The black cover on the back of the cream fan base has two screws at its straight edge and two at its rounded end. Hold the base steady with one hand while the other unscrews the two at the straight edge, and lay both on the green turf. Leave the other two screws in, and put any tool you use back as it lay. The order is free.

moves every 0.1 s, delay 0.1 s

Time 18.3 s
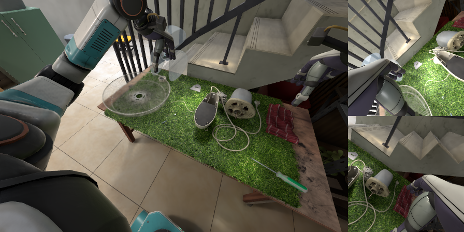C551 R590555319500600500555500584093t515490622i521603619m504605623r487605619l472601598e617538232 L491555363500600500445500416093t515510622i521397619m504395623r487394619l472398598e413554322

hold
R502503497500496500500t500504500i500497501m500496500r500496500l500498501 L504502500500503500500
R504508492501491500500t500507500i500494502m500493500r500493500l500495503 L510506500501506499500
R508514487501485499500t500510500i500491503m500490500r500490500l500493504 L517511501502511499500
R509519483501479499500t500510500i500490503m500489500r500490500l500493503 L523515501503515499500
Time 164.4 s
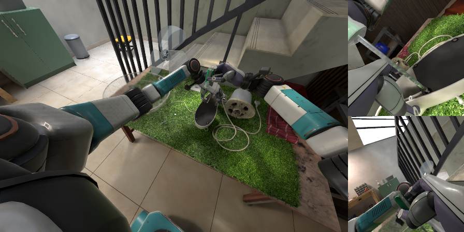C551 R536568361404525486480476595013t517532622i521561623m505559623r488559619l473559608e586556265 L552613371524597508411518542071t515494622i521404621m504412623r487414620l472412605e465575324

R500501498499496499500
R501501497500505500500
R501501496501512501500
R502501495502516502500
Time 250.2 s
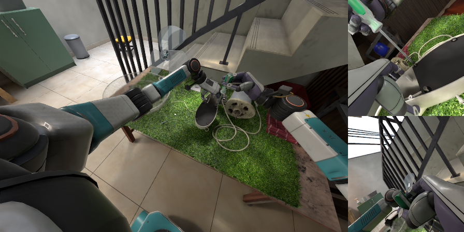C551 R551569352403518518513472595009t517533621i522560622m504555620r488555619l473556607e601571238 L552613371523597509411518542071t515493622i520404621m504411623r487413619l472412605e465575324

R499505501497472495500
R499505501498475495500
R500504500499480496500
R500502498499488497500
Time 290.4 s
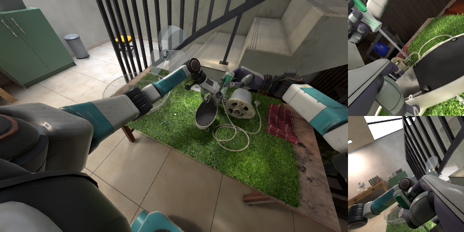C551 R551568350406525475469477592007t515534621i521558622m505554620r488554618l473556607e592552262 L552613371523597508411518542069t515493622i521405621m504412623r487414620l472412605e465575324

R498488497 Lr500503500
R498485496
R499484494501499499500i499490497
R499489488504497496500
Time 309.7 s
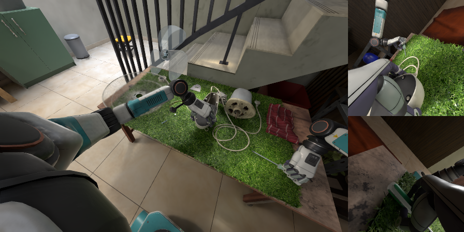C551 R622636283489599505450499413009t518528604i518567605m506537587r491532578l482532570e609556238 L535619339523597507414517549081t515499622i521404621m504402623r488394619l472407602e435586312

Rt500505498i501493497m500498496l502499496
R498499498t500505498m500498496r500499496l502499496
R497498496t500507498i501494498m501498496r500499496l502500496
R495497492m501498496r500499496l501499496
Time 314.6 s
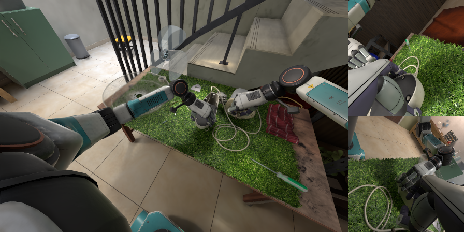C551 R570602337504599515401503510003t518532604i518563604m506537587r491531578l482533570e602547253 L536620339523597507414517549081t515499622i521404621m504402623r488394619l472407602e435586312

R471500538502512499500
R477504532501510500500
R484509524501507500500
R493512513501504499500
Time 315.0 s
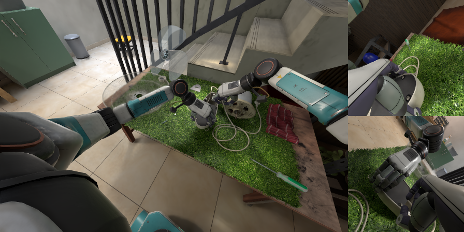C551 R557603355507599515404503529003t518532604i518563604m506537587r491531578l482533570e589547266 L536620339523597507414517549081t515499622i522404621m504401623r488394619l472407602e435586312

R500511504
R502506500
hold
R500500500
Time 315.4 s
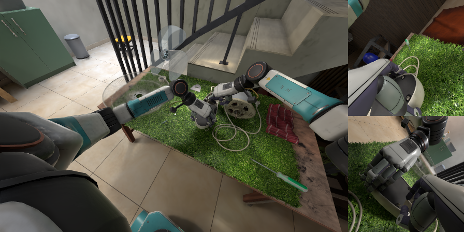C551 R556606357509598515405504531003t518532604i518563604m506537587r491531578l482533570e587548267 L535620339523597507414517549081t515499622i522404621m504401623r488394619l472407602e435586312

hold
R500501500
R500505499
R500508499500500501500
R500509499
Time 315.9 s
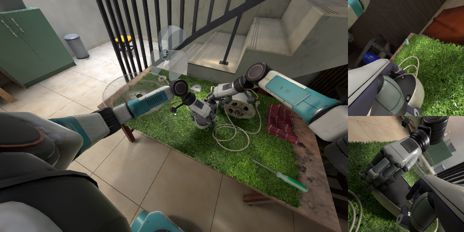C551 R556607357509598515405504531003t518532604i518563604m506537587r491531578l482533570e587548267 L536620339523597507414517549081t515499622i522404621m504401623r488394619l472407602e435586312

R500507499
R500507500
R500506501
Li499506501m499508501
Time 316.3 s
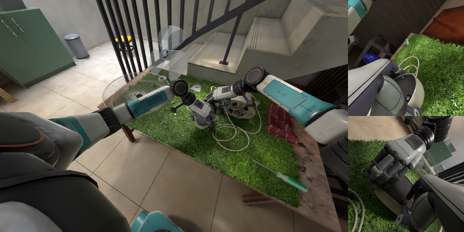C551 R556612357508598515405503531003t518532604i518563604m506537587r491531578l482533570e586551267 L536620339523597507414517549081t515499622i522404621m504401623r488394619l472407602e435586312

hold
R500500500
Rt500504500i501496499
hold
Rt500504500i501496499
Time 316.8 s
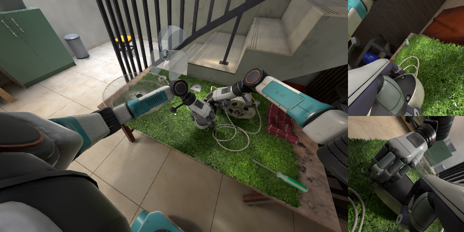C551 R556612357508598515405503531002t518533604i518562604m506537587r491531578l482533570e586551267 L536620339523597507414517549081t515499622i522405621m504401623r488394619l472407602e435586312

Rt500503500i500496500
Ri500496500
Rt500502500i501496499
Rt500503500i501496499
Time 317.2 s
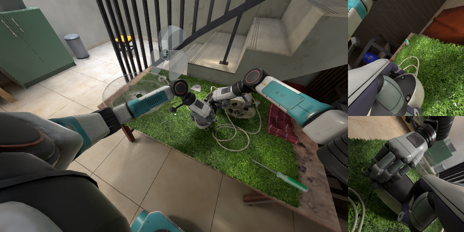C551 R556612357508598515405503531000t518538604i519556604m506537587r491531578l482533570e586551267 L536620339523597507414517549081t515499622i522405621m504401623r488394619l472407602e435586312

Rt500503500i500500499
Rt500501500i499500500
Rt500501498i500498498m500499499l501500500
Rt500502498i501495498m500498496r500499496l501499497
Ri501496498l501499496
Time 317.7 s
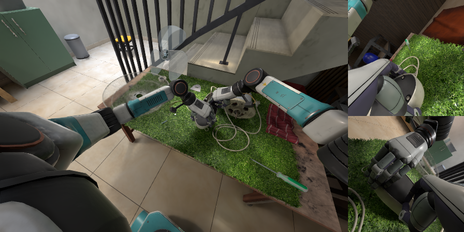C551 R556612357508598515405503531000t518540603i520554602m506536586r491531578l482532570e586551267 L536620339523597507414517549081t515499622i522405621m504401624r488394619l472407602e435586312

Rm500498496r500499496l501499496
R500499499t500503498i500497498m500498496r500499496l501499496
R500498499m500498496r500499496l501500496
R500496499i501496498m500499496r500499496l501500496
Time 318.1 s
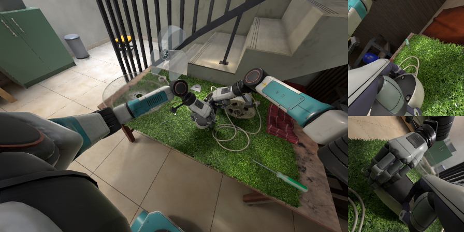C551 R556612357508598515405503531000t517540603i520553602m506533581r492530573l483531564e586551267 L536620339523597507414517549081t515499622i522405621m504401624r488394619l472407602e435586312

R500493499t501504498m500499496r500499496l501500497
R500492499m500499496r500499496l501500497
R500492499m500499496r500499496 Lt500480499m500508500r501508502
R499494499
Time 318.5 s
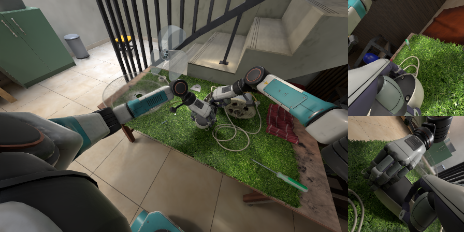C551 R556610357508598515405503531000t518540604i520553602m507532576r492529569l483531559e587550266 L536620339523597507414517549080t514499622i521405621m503401624r487394619l472407602e435586312

Rm500500497r500500497l500500499
hold
hold
Rm500501498r500500497
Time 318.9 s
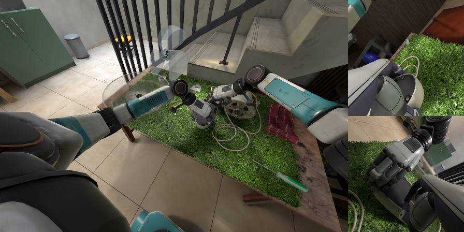C551 R556609356508598515405503531000t518540604i520553602m507532573r492529566l483531558e587549266 L536620339523597507414517549080t514499622i521405621m504402623r487395619l472407602e435586312

hold
R500498500
R500495500
R500492500 Lt502480499r501508502
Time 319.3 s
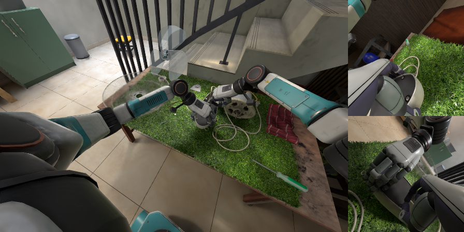C551 R556608356508598515405503531000t518540604i520553602m507533571r492528565l483531557e587549266 L536620339523597507414517549080t514499622i521405621m504402623r487395619l472407602e435586312

R501492500
R500493500
R500495500
R500498500
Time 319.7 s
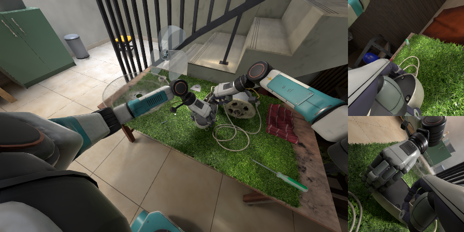C551 R556605357508598515405503531000t518540604i520553602m507533571r492528565l483531557e588547266 L536620339523597507414517549080t515499622i521405621m504402623r487395619l472407602e435586312

hold
hold
R506499493
R513499486
R522499478500501500500
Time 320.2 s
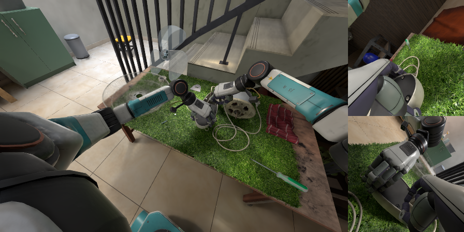C551 R558605355508598515405503531000t518540604i520553602m507533571r492528565l483531557e592548263 L536620339523597507414517549080t515499622i521405621m504402623r487395619l472407602e436586312

R526498472499502501500
R530498467499502501500 L499500499
R530499464499502501500
R524502461499502501500
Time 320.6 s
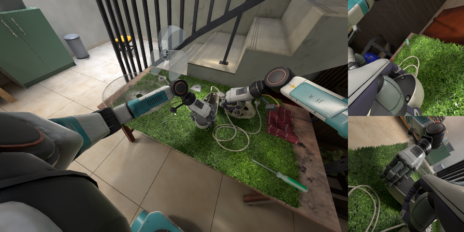C551 R569605342508599515406502533000t518540604i520553602m507533571r492528565l483531557e605548249 L536620339523597507414517549080t515499622i521405621m504402623r487395619l472407602e435586312

R515505458499503501500
R504509456498505501500 L500500500
R496513455498506502500
R491517457498505502500
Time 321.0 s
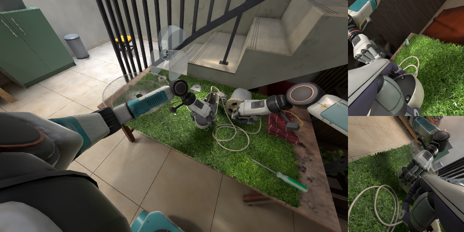C551 R574608324507599513408502539000t518540604i520553603m507533571r492528565l483531557e614549231 L536620339523597507414517549080t515499622i521405621m504402623r487395619l472407602e435586312

R489521459498504502500e511503468
R488525463498504502500
R488530467
R489533473499502501500
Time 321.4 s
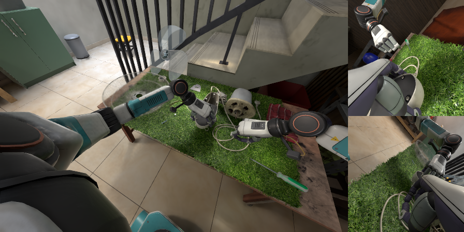C551 R570616308505599510410500544000t518540604i520553603m507533571r492528565l483531557e618550221 L536619339523597507414517549080t515499622i521405621m504402623r487395619l472407602e435586312

R491533480499502501500
R495528489
R499522496
R500516500
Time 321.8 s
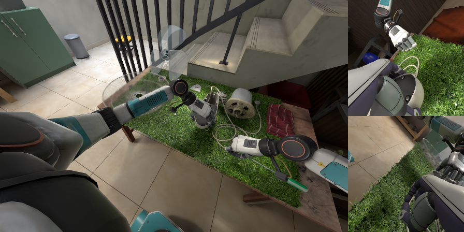C551 R566630299504599509411500547000t518540604i520553603m507533571r492528565l483531557e617556216 L536619339523597507414517549080t515499622i521405621m504402623r487395619l472407602e435586312

R499512500
hold
hold
Rm500500501r500501499l501500501
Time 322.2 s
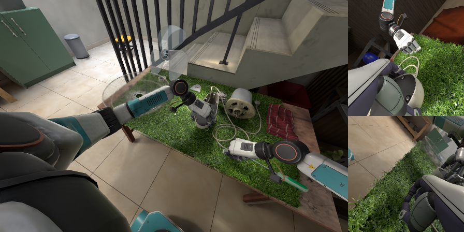C551 R566635299504599509411500546000t518540603i520553603m507533571r492528565l483531557e616559216 L536619339523597507414517549080t515499622i521405621m504402623r487395619l472407602e435586312

R500501500
Rt500502499i500497498m500500501
Rt500501500i500499500r500500499l500500501
Rt500499500i500501500m500500499r500499500l499500500
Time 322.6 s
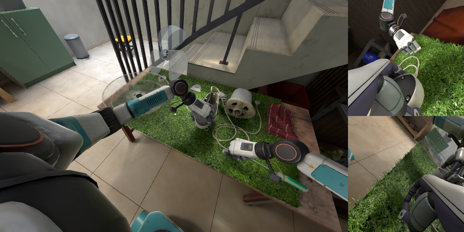C551 R566635299504599509411500546000t518540603i520553603m507533572r492529565l483531558e616559216 L536620339523597507414517549080t515499622i521405621m504402623r487395619l472407602e435586312

hold
Rt500498500i500501500
Ri500501501l501500500
Rt500496500i500503501
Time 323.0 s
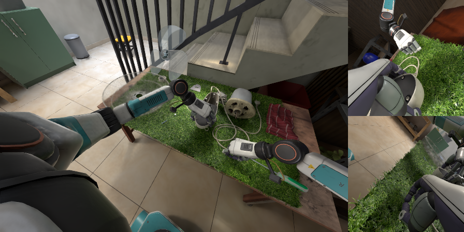C551 R566635299504599509411500546000t518539603i520554602m507533571r492528566l482531557e616559216 L536619339523597507414517549080t515499622i521405621m504402623r487395619l472407602e435586312

Rt500493502i499510503m500500505r500500503l500500502
Rt500493501i498512502m500502508l500500508
Rt500497500i498507501m500502509r499502507l500500505
Ri499501500m500503508r499502506l500501508
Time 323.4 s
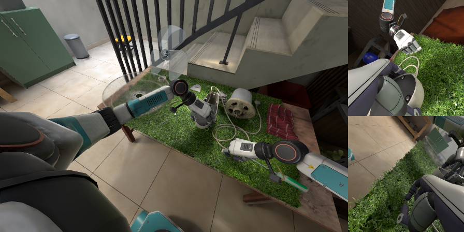C551 R566635299504599509411500546003t518532604i519565605m507534577r492528569l483531562e616559216 L536619339523597507414517549080t515499622i521405621m504402623r487395619l472407602e435586312

Rm500502507r499501504l500501505
R500498499i500498500m500501506r500501503l500501504
R500495499r500501503
R500490500l500501502
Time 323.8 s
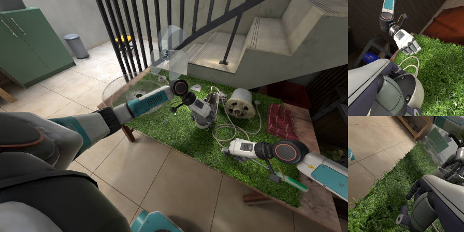C551 R566635299504599509411500546003t518532603i518564605m507536585r492530575l482532567e616558216 L536619339523597507414517549080t515499622i521405621m504402623r487395619l472407602e435586312

R500483501r500501502l500501502
R500478501l500501502
R500485500
R500495499l500500502
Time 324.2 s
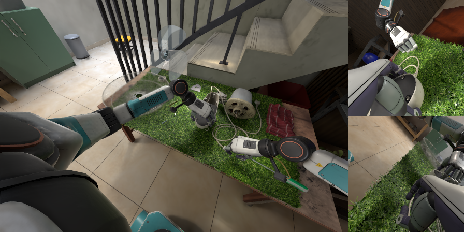C551 R566628299505599509411500546002t518532603i518563605m507536586r492531578l482533569e617555215 L536619339523597507414517549080t515499622i521405621m504402623r487395619l472407602e435586312

Rl500500501 Li499505501r501509502
hold
R500498501
R502493506
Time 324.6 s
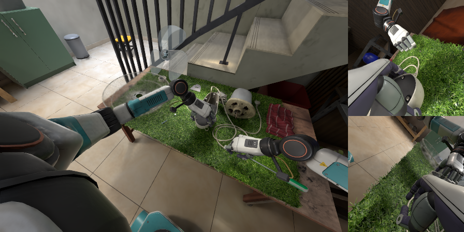C551 R566627299504599509411500546002t518532603i518563605m507536586r492532578l482533570e617555215 L536619339523597507414517549080t515499622i521405621m504402623r487396619l472407602e435586312

R505487512501500499500l500500501
R507480518
R509475523501500500500
R510470530e499486520
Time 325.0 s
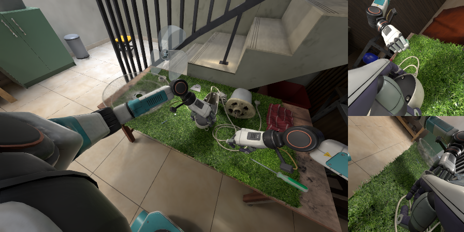C551 R570619307505599510411500546002t518532603i518563605m507536586r492532578l482532571e617553220 L536619339523597507414517549080t515499622i521405621m504402623r487396619l472407602e435586312

R511469534501500499500
R508471539502500498500
R505477543502500499500
R503481546502500499500
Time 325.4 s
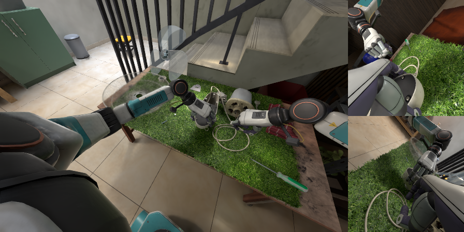C551 R573607324506599512411500546002t518532603i518563605m507536586r492532578l482532571e614548232 L536620339523597507414517549080t515499622i521405621m504402623r487396619l472407602e435586312

R500485547502500499500
R493487546502500499500 L499500500
R485489544502500499500
R473492538
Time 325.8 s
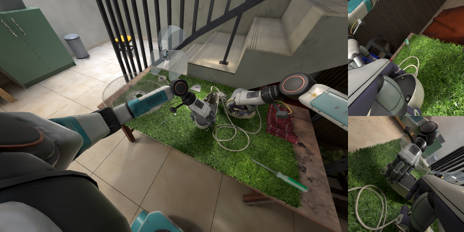C551 R572602341507599514411500546002t518532603i518563605m507536586r492532578l482532571e608547245 L535620339523597507414517549080t515499622i521405621m504402623r487396619l472407602e435586312

R464497532
R459499528
R458499527
R459499525
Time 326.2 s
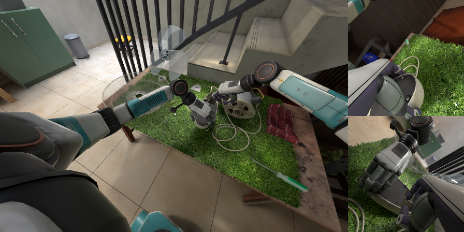C551 R554601357507599515411500546002t518532603i518563605m507536586r492532578l482532571e592546264 L535620339523597507414517549080t515499622i521405621m504402623r487396619l472407602e435586312

R461501523
R469505519
R478510514
R490512508
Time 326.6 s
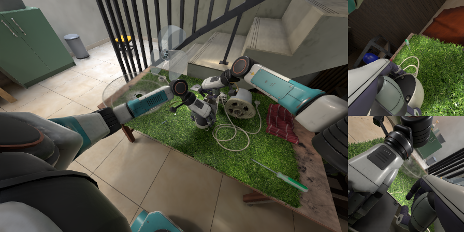C551 R540603365508599515411500546002t518532603i518563605m507536586r492532578l482532571e579546272 L536620339523597507414517549080t515499622i521405621m504402623r487396619l472407602e435586312

R497511503 Lt500479499i500505501r501509502
R501506500
R500502499
hold
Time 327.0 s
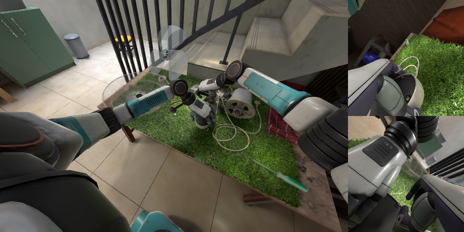C551 R540606366508599515411500546002t518532603i518563605m507536586r492532578l482532571e577548273 L535620339523597507414517549080t515499622i521405621m504402623r487396619l472407602e435586312

hold
R500504500
R499508499
R499508499
R499507499501501499500
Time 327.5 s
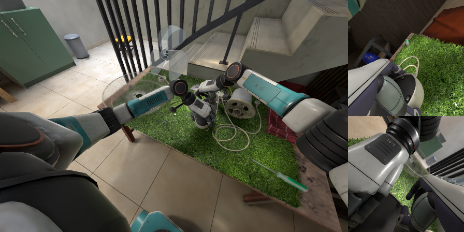C551 R539608366508599515411500546002t518532603i518563605m507536586r492532578l482532571e577549273 L535620339523597507414517549080t515499622i521405621m504402623r487396619l472407602e435586312

R500507500
R501506501500500500500
R500503501
hold
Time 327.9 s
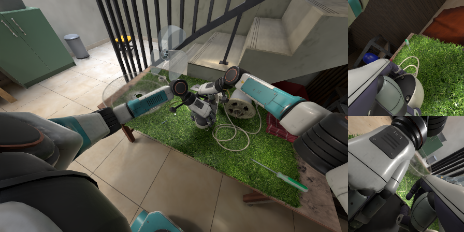C551 R539611366508598516412500547002t518532603i518563605m507536586r492532578l482532571e576550273 L535620339523597507414517549080t515499622i521405621m504402623r487396619l472407602e435586312

hold
Rt500503500i501496499
Rt500504501i501495499
Ri501495499
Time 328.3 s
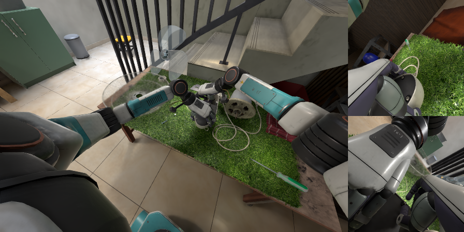C551 R539612366508598516412500547000t518534604i519560604m507536586r492532578l482532571e576551273 L535620339523597507414517549080t515499622i521405621m504402623r487396619l472407602e435586312

Rt500503500i500495499
Ri500495499
Rt500502500i501495499
Rt500503500i500499500
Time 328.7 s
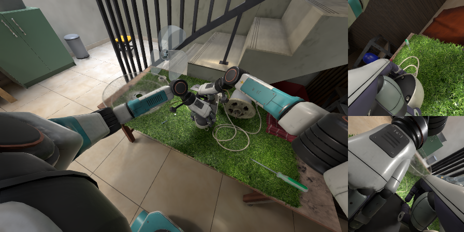C551 R539612366508598516412500547000t518538604i519555603m507536586r492532578l482532571e576551273 L535620339523597507414517549080t515499622i521405621m504402623r487396619l472407602e435586312

Rt500503500i500501500
Rt500500499i500499499
Rt501501498i501496498m500500499r500499498l501500499
Rt500502498i501495497m500498496r500499496l501499496
Rt500503498i501495497l502499496
Rt500504498m500498496r500499496l502499496
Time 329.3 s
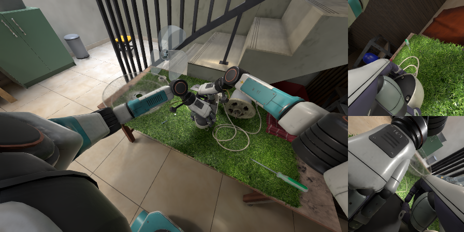C551 R539612366508598516412500547000t518539603i520554603m507535584r492531576l482532568e576551273 L535620339523597507414517549080t515499622i521405621m504402623r487396619l472407602e435586312

Rm500498496r500499496l501499496
R500498499m500498496r500499496l501499496
R500496499m500499496r500499496l501499496
R500494499m500499496r500499496l501500497
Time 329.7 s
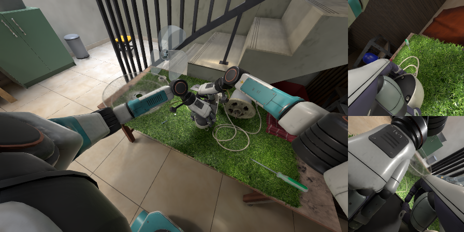C551 R539611366508598515412500547000t518539603i520554603m507532579r492530572l483530563e576550273 L535620339523597507414517549080t515499622i521405621m504402623r487396619l472407602e435586312

R499493499m500499496r500499496l501500497
R499493498t500503499m500500496r500499496
R499492499m500500497r500500496l500501498
R500491500m500500498
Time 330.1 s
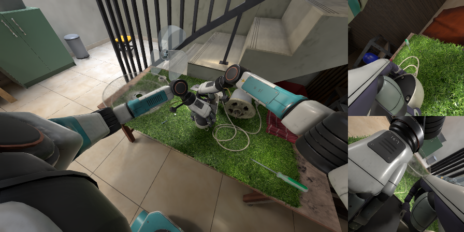C551 R539609366508598516412500547000t518540603i520551601m507532575r492529568l484530559e577549272 L535620339523597507414517549080t515499622i521405621m504402623r487396619l472407602e435586312

R500492500m500501498r500500497
R501492500m500501498r500500497
R501494501
Rt501501500i500499500m500500501r499501499l501500502
